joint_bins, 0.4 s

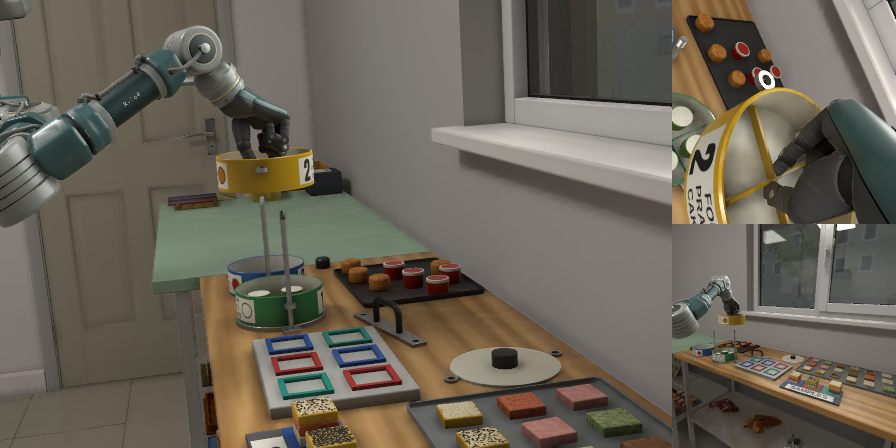R joints 102 129 -71 117 92 -81 -11, 230 -557 1108, -2 -18 -98, 99 -10 0, 2, tips 16 33 124, 17 53 125, 7 45 63, -10 43 56, -22 42 51. Torso joints 682. Base. Camera -712 -1540 1272, 73 66 -18, 66 -75 -7

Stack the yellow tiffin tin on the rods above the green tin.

130 105 113 142 134 141 125 0 128 128 128 128 128 128 128 128 128 128 128 128 128 128 128 128 128 128 128
